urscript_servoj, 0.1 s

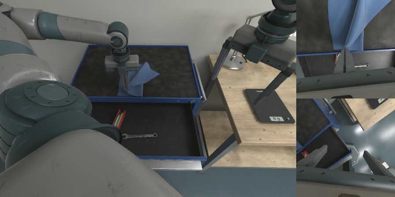R joints 118 3 -105 96 -63 75 -94, 513 96 359, 0 0 -100, 0 -100 0, 128. L joints 57 91 -70 133 81 -80 92, 365 473 173, 0 0 -100, 76 -65 0, 3. Torso joints 835. Camera 107 57 701, 43 44 -79, 72 -69 0
servoj([2.0512, 0.0590, -1.8328, 1.6770, -1.1039, 1.3162, -1.6475]) # right
rq_move(0) # right
servoj([0.9949, 1.5914, -1.2199, 2.3142, 1.4217, -1.3984, 1.6047]) # left
rq_move(250) # left
set_torso([0.835])

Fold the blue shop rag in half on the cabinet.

servoj([2.0503, 0.0590, -1.8332, 1.6754, -1.1041, 1.3166, -1.6489]) # right
servoj([0.9628, 1.6240, -1.2482, 2.3160, 1.3946, -1.3426, 1.4946]) # left
rq_move(244) # left
